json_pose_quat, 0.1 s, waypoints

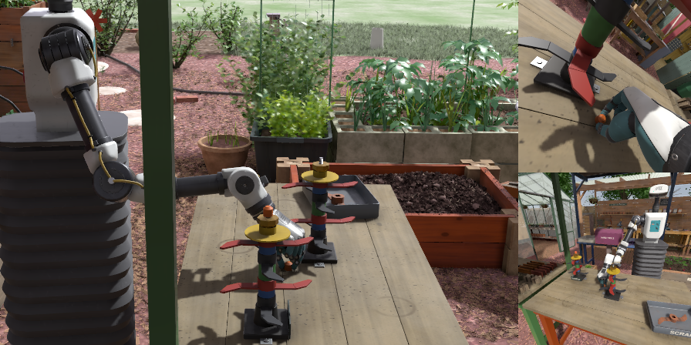R 519 -437 16, 0 0 -100, 92 -39 0, 5, tips 15 34 124, 16 63 125, 7 44 65, -10 41 57, -22 40 52. Base. Camera 194 -2081 788, 15 94 -31, 99 -15 1
{"arm": {"position": [0.519, -0.437, 0.016], "rotation": [0.000, -0.835, -0.551, 0.002], "gripper": 0.005, "thumb": [0.015, 0.034, 0.124], "index": [0.016, 0.063, 0.125], "middle": [0.007, 0.044, 0.065], "ring": [-0.010, 0.041, 0.057], "little": [-0.022, 0.040, 0.052]}, "base": [0.000, 0.000, 0.000]}

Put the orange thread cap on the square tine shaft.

{"arm": {"position": [0.519, -0.437, 0.020], "gripper": 0.000, "thumb": [0.016, 0.043, 0.121], "index": [0.016, 0.054, 0.123], "middle": [0.007, 0.045, 0.063], "ring": [-0.010, 0.041, 0.056], "little": [-0.021, 0.041, 0.052]}}
